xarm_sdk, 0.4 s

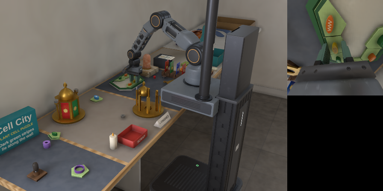R 556 -69 835, 0 1 -100, 99 11 0, 35. Base. Camera -621 1492 1693, 52 -73 -45, -82 -58 0
arm.set_servo_cartesian([555.8, -69.3, 834.7, -180.0, -0.3, 96.2])
arm.set_gripper_position(313)
base.move(0.0, 0.0, 0.0)

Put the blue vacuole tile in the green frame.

arm.set_servo_cartesian([550.9, -55.7, 877.1, -179.9, -0.3, 98.7])
arm.set_gripper_position(422)
